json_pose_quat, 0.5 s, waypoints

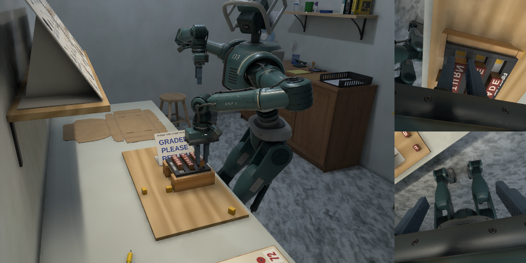R 272 -50 290, 0 0 -100, 0 -100 0, 110. L 293 408 103, 0 0 -100, 95 30 0, 19. Base. Camera 386 1398 628, -7 -92 -39, -100 7 1
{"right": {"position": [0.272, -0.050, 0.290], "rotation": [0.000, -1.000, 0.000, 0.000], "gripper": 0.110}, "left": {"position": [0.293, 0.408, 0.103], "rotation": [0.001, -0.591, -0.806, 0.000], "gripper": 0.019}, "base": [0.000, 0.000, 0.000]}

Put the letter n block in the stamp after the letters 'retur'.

{"right": {"position": [0.273, -0.049, 0.290]}, "left": {"position": [0.295, 0.404, 0.095], "rotation": [0.002, -0.592, -0.806, -0.002], "gripper": 0.009}}
